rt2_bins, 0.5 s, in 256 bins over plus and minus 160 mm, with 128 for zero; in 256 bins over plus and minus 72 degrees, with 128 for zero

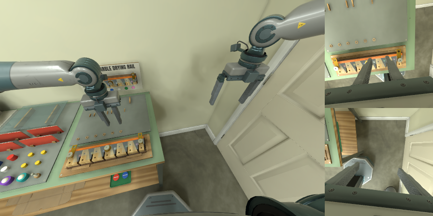R 475 -322 277, 0 0 -100, 0 -100 0, 128. L 469 205 179, 0 -1 -100, 15 -99 1, 45. Base. Camera 136 -6 602, 70 -5 -72, -7 -100 0

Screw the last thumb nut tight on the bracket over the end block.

1 128 128 128 128 128 128 0 128 128 128 128 128 128 166 128 128 128
